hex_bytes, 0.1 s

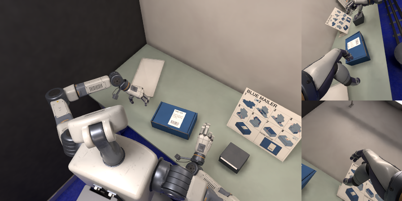R 154 1168 601, 39 42 82, 18 -91 38, 69, tips 15 4 124, 24 89 125, 6 89 125, -10 41 66, -22 39 59. L -214 1162 817, 0 100 0, -98 0 18, 70, tips 15 -4 124, 23 -89 125, 6 -89 125, -10 -41 66, -21 -39 60. Base. Camera 1352, -10 81 58, 99 12 0

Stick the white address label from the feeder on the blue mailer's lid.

800800800800800800470800800800800800800800800800800800800800800800800800800800800800455800800800800800800800800800800800800800800800800800800
